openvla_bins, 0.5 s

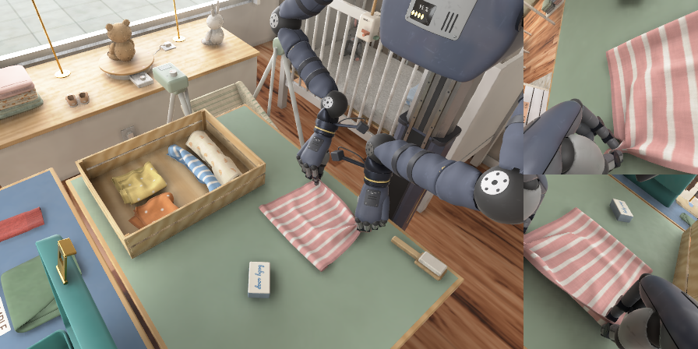R 163 16 1064, 12 73 68, -66 57 -49, 0, tips 13 42 125, 16 53 126, 6 45 63, -10 43 56, -22 42 51. L 270 131 961, 19 56 81, 33 -81 48, 0, tips 16 -40 124, 17 -55 124, 7 -45 63, -10 -43 57, -22 -42 52. Base. Camera 1604, 3 -69 -72

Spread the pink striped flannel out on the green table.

130 128 130 128 128 128 1 128 128 128 128 128 128 128 128 128 128 128 128 128 128 128 130 129 130 128 128 128 0 128 128 128 128 128 128 128 128 128 128 128 128 128 128 128 128 128 128
